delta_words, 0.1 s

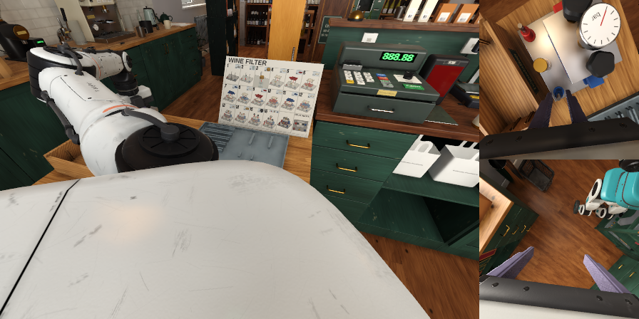R 375 87 -431, 0 100 0, -22 0 98, 128. L -366 433 643, 0 100 1, 61 0 79, 34. Base. Head 77 41. Camera 506, 0 66 75, 100 0 0

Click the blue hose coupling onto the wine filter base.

R right 0 L right 3 up 25 near 6 cw 5 B500500500
